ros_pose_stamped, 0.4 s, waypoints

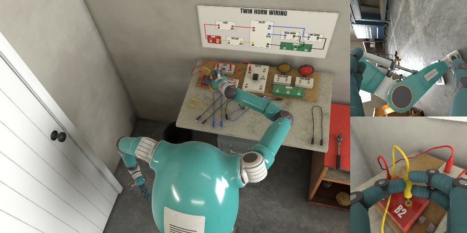R 674 96 927, 69 66 -30, 69 -72 0, 4, tips 0 -12 129, 12 8 131, -12 10 131. L 24 370 455, -68 -63 -38, 24 29 -93, 126, tips 0 75 145, 12 -74 147, -12 -74 147. Base. Camera -509 -291 2340, 50 29 -82, 29 -94 -16
right_pose: {position: {x: 0.6741, y: 0.0962, z: 0.9267}, orientation: {x: -0.748, y: -0.301, z: -0.550, w: 0.219}}
right_gripper: {position: 0.0040}
right_thumb: {thumb_x: 0.0000, thumb_y: -0.0122, thumb_z: 0.1295}
right_index: {index_x: 0.0115, index_y: 0.0078, index_z: 0.1311}
right_middle: {middle_x: -0.0115, middle_y: 0.0100, middle_z: 0.1312}
left_pose: {position: {x: 0.0235, y: 0.3698, z: 0.4550}, orientation: {x: -0.315, y: -0.768, z: 0.506, w: 0.235}}
left_gripper: {position: 0.1261}
left_thumb: {thumb_x: 0.0000, thumb_y: 0.0751, thumb_z: 0.1454}
left_index: {index_x: 0.0115, index_y: -0.0741, index_z: 0.1465}
left_middle: {middle_x: -0.0115, middle_y: -0.0741, middle_z: 0.1465}
base: {forward: 0.0000, left: 0.0000, turn_left: 0.000}

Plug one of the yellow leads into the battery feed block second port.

right_pose: {position: {x: 0.6706, y: 0.0938, z: 0.9225}, orientation: {x: -0.746, y: -0.305, z: -0.553, w: 0.212}}
right_gripper: {position: 0.0000}
right_thumb: {thumb_x: 0.0000, thumb_y: -0.0070, thumb_z: 0.1272}
right_index: {index_x: 0.0115, index_y: 0.0033, index_z: 0.1288}
right_middle: {middle_x: -0.0115, middle_y: 0.0045, middle_z: 0.1282}
left_pose: {position: {x: 0.0242, y: 0.3696, z: 0.4550}, orientation: {x: -0.315, y: -0.768, z: 0.506, w: 0.235}}
base: {forward: -0.0001, left: 0.0000, turn_left: 0.000}
